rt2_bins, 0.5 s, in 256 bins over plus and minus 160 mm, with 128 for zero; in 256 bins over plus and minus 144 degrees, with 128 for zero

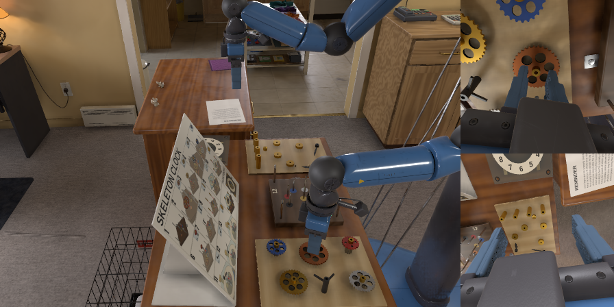R 614 -254 275, 0 0 -100, 0 -100 0, 94. L 438 243 48, 0 0 -100, -38 -92 0, 27. Base. Camera 644 834 752, 0 -81 -58, -100 2 -2

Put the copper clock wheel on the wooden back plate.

0 128 128 128 128 128 128 0 128 129 119 128 128 128 182 128 128 128
